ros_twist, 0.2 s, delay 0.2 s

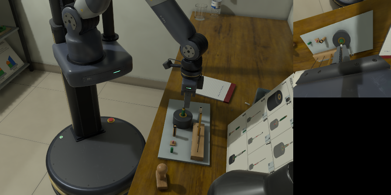R 484 227 106, 0 0 -100, -78 63 0, 6. Base. Camera 1078 -259 716, -69 38 -61, 47 88 1

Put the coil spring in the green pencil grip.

twist: {linear: {x: -0.002, y: 0.004, z: -0.022}, angular: {x: 0.00, y: 0.00, z: 0.00}}
gripper: {position: 0.000}
cmd_vel: {linear: {x: 0.000, y: 0.000}, angular: {z: 0.00}}
